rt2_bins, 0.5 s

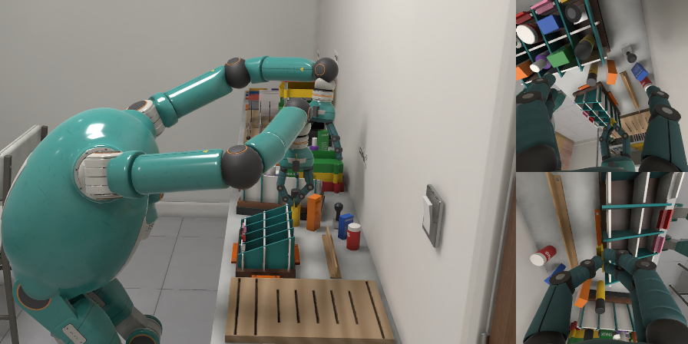R 529 -57 137, 1 0 -100, -100 -1 -1, 0, tips 0 -6 145, 12 8 146, -12 8 146. L 599 166 202, -8 -16 -98, 86 -51 1, 126, tips 0 75 145, 12 -74 147, -12 -74 146. Base. Camera 437 -1618 754, 0 94 -33, 100 1 2

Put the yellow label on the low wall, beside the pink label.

0 44 167 115 128 128 128 255 128 128 128 128 128 128 128 128 128 128 128 128 128 128 128 0 128 128 128 128 128 128 128 128 128 128 128 128
